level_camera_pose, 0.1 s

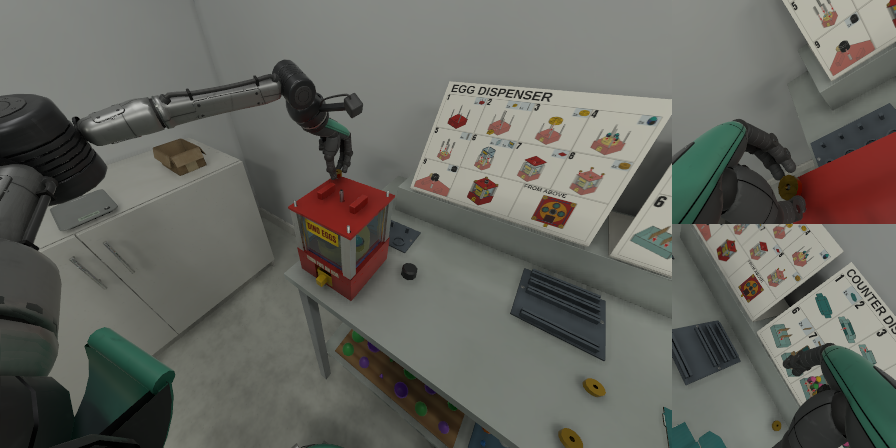R 569 218 96, -1 100 0, 16 1 99, 96, tips 15 -12 123, 24 106 124, 6 106 126, -10 41 66, -22 39 60. L -10 279 522, -2 100 -3, -51 -3 -86, 25, tips 17 -26 124, 23 -65 125, 6 -65 124, -9 -41 58, -22 -40 52. Base. Head 25 34. Camera 1305, -3 65 76, 100 5 0
R642555274499600500516501599096t500500500i500500500m500500500r500500500l500500500 L497570380498600497449497414025t500500500i500500500m500500500r500500500l500500500 B500500500 E500500

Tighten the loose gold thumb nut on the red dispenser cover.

R642555274499600499516501599096r500500499 L497570381498600498495497400022t498499500i500503500m500501501r500501509l501501507 E499500
